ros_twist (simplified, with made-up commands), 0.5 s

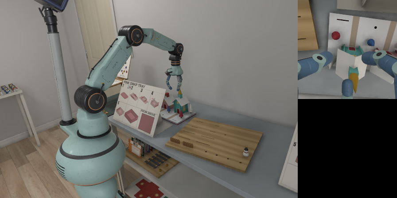R 577 -2 226, -7 1 -100, 40 92 -2, 48, tips 0 -32 147, 27 16 147, -28 16 147. Base. Camera -400 -899 701, 59 72 -38, 74 -66 -10

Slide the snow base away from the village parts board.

twist: {linear: {x: -0.060, y: -0.008, z: -0.079}, angular: {x: 0.07, y: 0.11, z: 0.70}}
gripper: {position: 0.049}
thumb: {thumb_x: 0.000, thumb_y: 0.000, thumb_z: 0.000}
index: {index_x: 0.000, index_y: 0.000, index_z: 0.000}
middle: {middle_x: 0.000, middle_y: 0.000, middle_z: 0.000}
cmd_vel: {linear: {x: 0.000, y: 0.000}, angular: {z: 0.000}}
